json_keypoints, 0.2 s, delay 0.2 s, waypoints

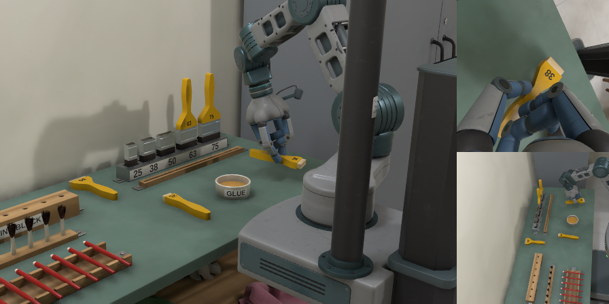R 407 -278 64, -31 -10 -95, -27 96 -1, 10, tips 0 -15 158, -15 0 128, 0 14 159, 23 0 97. Base. Camera -534 1012 615, 62 -72 -33, -75 -66 2
{"arm": {"points": [444.4, -267.0, 177.3, 411.0, -293.1, 63.9, 403.0, -263.8, 63.7], "thumb": [0.0, -14.9, 157.9], "index": [-15.1, 0.0, 128.3], "middle": [0.0, 14.5, 159.3], "ring": [22.9, 0.0, 96.6]}, "base": [0.0, 0.0, 0.000]}

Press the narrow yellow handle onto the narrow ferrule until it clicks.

{"arm": {"points": [463.2, -189.9, 262.7, 497.9, -205.9, 148.5, 494.8, -186.2, 146.5], "thumb": [0.0, -5.0, 153.1], "index": [-18.4, 0.0, 125.0], "middle": [0.0, -1.8, 150.6], "ring": [23.6, 0.0, 98.5]}, "base": [0.0, 0.0, 0.001]}
